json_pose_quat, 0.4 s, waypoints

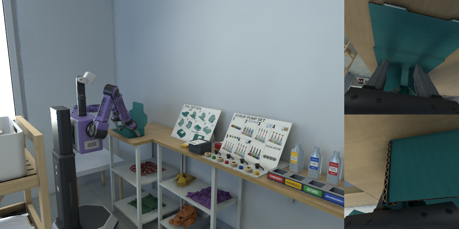R 469 -84 24, 54 -5 -84, 1 100 -5, 24. L 456 190 33, 0 -58 -82, 100 -2 1, 54. Base. Camera -616 -1942 602, 60 77 -19, 79 -62 0
{"right": {"position": [0.469, -0.084, 0.024], "rotation": [0.280, 0.000, 0.960, -0.026], "gripper": 0.024}, "left": {"position": [0.456, 0.190, 0.033], "rotation": [0.215, 0.681, 0.667, -0.214], "gripper": 0.054}, "base": [0.000, 0.000, 0.000]}

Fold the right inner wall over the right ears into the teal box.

{"right": {"position": [0.471, -0.086, 0.015], "rotation": [0.285, 0.000, 0.958, -0.027], "gripper": 0.020}, "left": {"position": [0.458, 0.189, 0.032], "rotation": [0.213, 0.681, 0.668, -0.214]}, "base": [0.000, 0.000, -0.001]}
